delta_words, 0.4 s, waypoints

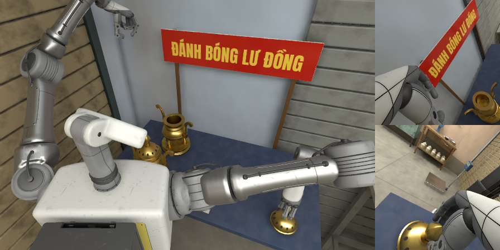R 379 843 495, 0 100 1, -55 1 -83, 40, tips 14 23 134, 25 79 136, 7 78 135, -11 43 71. L -269 299 999, -1 100 0, -80 -1 -60, 15, tips 16 -28 122, 18 -73 123, 7 -47 80, -11 -43 71. Base. Camera 944, -2 62 78, 100 3 0

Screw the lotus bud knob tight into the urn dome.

R left 1 up 1 tipnear 1 ccw 50 close 1t500499500i501499500m500500500r500500499 L right 0 cw 1 close 1t500500500i500499500m500500500r500500500 B500500500
